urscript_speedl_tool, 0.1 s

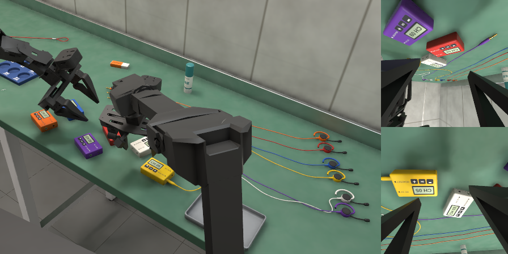R -67 593 663, 9 96 25, -96 1 30, 64. L -204 575 779, 74 67 -6, 24 -17 96, 64. Camera 659, 5 62 78, 100 -8 0

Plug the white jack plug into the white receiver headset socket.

speedl(in_tool([-0.017, 0.069, 0.011, 0.52, -0.74, 1.21]), a=5) # right
rq_move(8) # right
speedl(in_tool([0.015, 0.003, -0.019, -0.01, 0.02, -0.02]), a=5) # left
rq_move(9) # left
